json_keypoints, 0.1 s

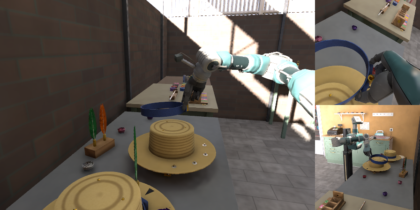R 463 -364 203, 28 19 -94, 24 -96 -12, 51, tips 16 3 125, 16 94 126, 6 45 63, -10 43 56, -22 42 50. Base. Camera 319 420 433, 30 -91 -28, -95 -31 0
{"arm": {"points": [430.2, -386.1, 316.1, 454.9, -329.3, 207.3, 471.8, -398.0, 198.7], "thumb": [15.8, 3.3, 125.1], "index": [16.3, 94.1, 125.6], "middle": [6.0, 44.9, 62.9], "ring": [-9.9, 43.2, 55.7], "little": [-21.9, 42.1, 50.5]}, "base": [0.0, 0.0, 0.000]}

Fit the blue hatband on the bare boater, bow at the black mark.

{"arm": {"points": [429.3, -387.0, 316.3, 455.8, -337.3, 206.7, 469.2, -391.5, 199.7], "thumb": [19.4, 48.4, 117.0], "index": [19.2, 42.3, 116.8], "middle": [6.0, 45.0, 62.9], "ring": [-10.1, 43.5, 55.5], "little": [-21.5, 42.1, 50.4]}, "base": [-10.5, 25.5, -0.001]}
